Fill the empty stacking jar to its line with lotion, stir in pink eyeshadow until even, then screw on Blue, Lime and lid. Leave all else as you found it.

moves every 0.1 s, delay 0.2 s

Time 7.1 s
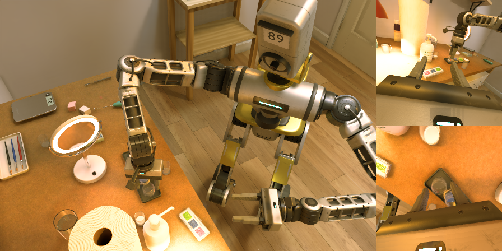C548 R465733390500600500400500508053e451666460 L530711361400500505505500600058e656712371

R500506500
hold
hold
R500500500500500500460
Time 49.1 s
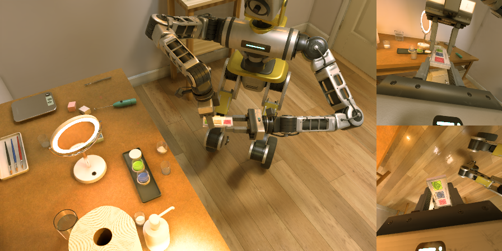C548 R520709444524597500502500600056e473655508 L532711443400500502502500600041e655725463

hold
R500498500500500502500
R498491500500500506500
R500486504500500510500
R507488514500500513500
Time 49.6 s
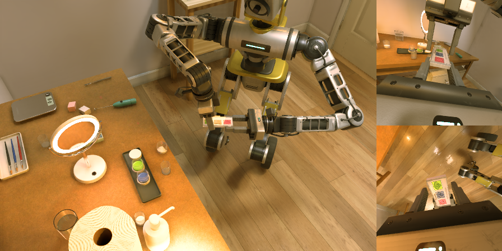C548 R520709444522598500502500600058e474653507 L532711443400500502502500600041e655725463

R513492521500500513500
R514495520500500510500
R510498515500494507470
R505500508500474503500e502499500
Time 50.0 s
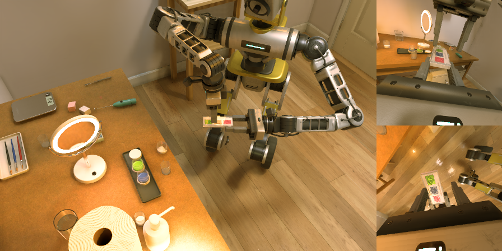C548 R523704450504600500502500600058e479645508 L532711443400500502502500600041e655725463

R502500502501456501500e498506497
R500500500501449500500
R500500500500449500500
R500501500500449500500e495511497
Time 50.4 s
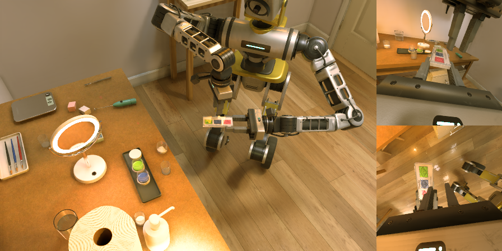C548 R525703453500600500449500586028e479647507 L532711443400500502502500600041e655725463

R500500500500448500500
R500500500500448500500
R499502500500455500500e497508497
R500508499500475500500
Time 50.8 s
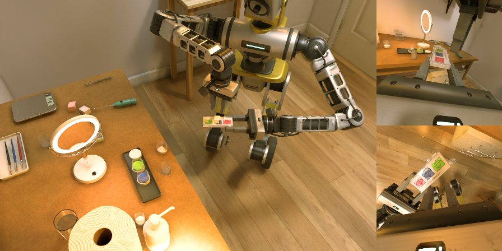C548 R525703453500600500406500534028e476652506 L532711443400500502502500600041e655725463

R500511499500492500500
R500510497
R500506495
hold
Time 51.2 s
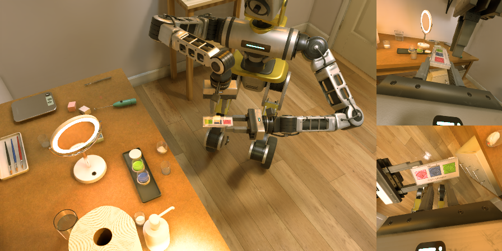C548 R525707452500600500400500502028e476655505 L532711443400500502502500600041e655725463

hold
R500500500500500500472
hold
hold
hold
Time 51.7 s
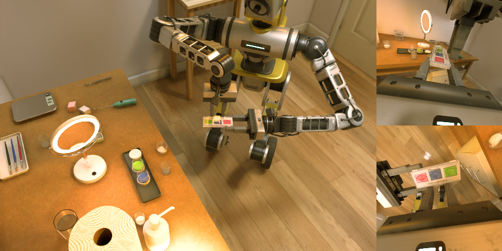C548 R525708451500600500400500502028e476655504 L532711443400500502502500600041e655725463

hold
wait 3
R500499499
R500497499
R500494499
